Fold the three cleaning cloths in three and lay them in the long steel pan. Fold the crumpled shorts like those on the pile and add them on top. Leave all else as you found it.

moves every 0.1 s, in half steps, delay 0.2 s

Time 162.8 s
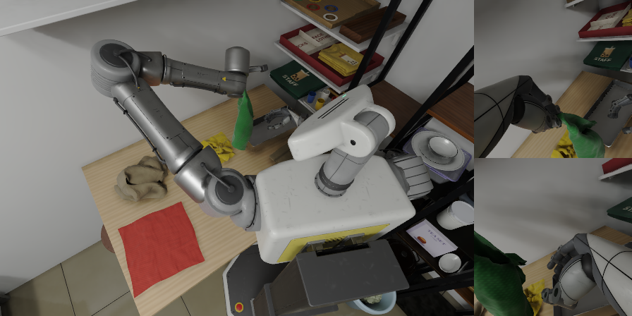C556 R541720450412545485483500599036t514524634i525577636m506577635r489577632e660703378 L506665442510599501517500401000t518453635i528444636m506445636r489448631e430592372

Lt502483494
Lt502483494
Lt502483494
Lt502483494
L500498497500504500500t502483494
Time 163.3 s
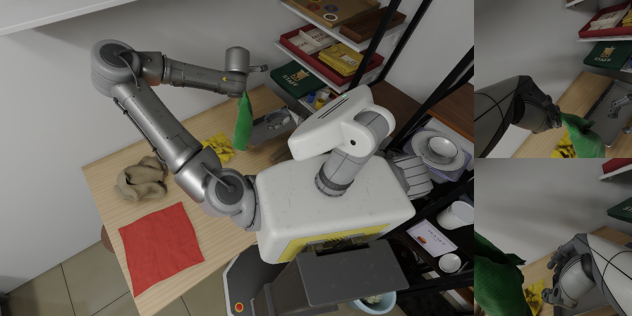C556 R541720450412545485483500599036t514524634i525577636m506577635r489577632e660703378 L506665442510600501517500401000t518454635i528444636m506445635r489448631e430592372

L500498497500508500500t502483494
L498498497500512500500t502483494
L498500497500516500500t502483493e492502493
L498500497502518499500t502483493
L499498496502520499500t502483493
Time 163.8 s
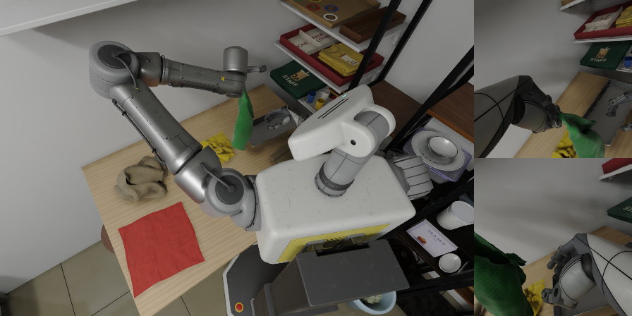C556 R541720450412545485483500599036t514524634i525577636m506577635r489577632e660703378 L506665442510600500511499401000t518453635i528444636m506445636r489448631e429592371

L499498496500520500500t502483494
L498498497500520500500t502483494
L499498498500520500500t502483494
L500498497500522500500t502483494
L499498496500520500500t502483494
